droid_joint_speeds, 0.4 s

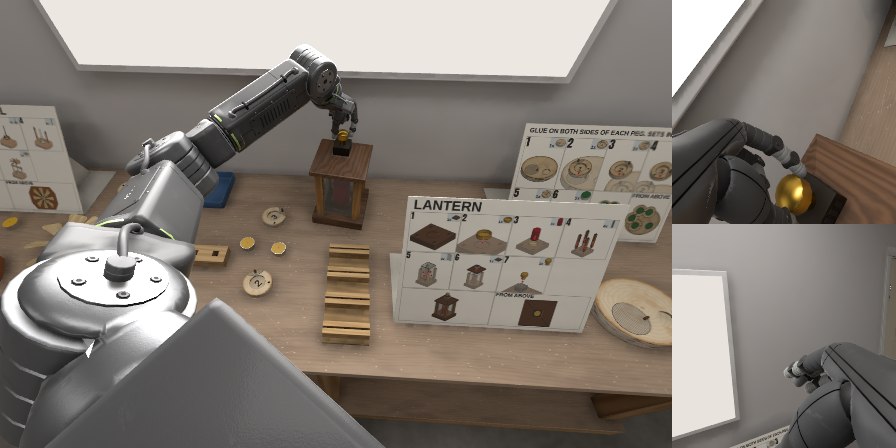R joints 113 59 -56 98 -91 71 -113, 509 -216 745, 37 69 -62, 92 -19 33, 81, tips 13 -10 103, 18 89 104, 3 89 105, -11 90 102, -24 88 86. L joints 51 55 -37 76 54 -67 14, 619 432 267, -2 3 -100, -100 -8 2, 9, tips 0 -24 105, 27 -52 106, 5 -38 58, -8 -35 52, -18 -33 47. Torso joints 941. Base. Head 39 51. Camera 113 48 706, 49 40 -78, 62 -78 0

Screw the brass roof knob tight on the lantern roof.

[0.00, 0.00, 0.00, 0.00, 0.00, 0.00, 0.00, 0.00, 0.000, 0.000, 0.000, 0.000, 0.000, 0.000, 0.000, 0.000, 0.000, 0.000, 0.000, 0.000, 0.000, 0.000, 0.000, -0.01, 0.01, 0.00, 0.01, 0.00, 0.00, 0.01, 0.74, 0.031, 0.020, 0.000, -0.028, -0.020, 0.000, 0.000, 0.000, 0.000, 0.000, 0.000, 0.000, 0.000, 0.000, 0.000, 0.000, 0.000, 0.000, 0.000, 0.00, 0.00]
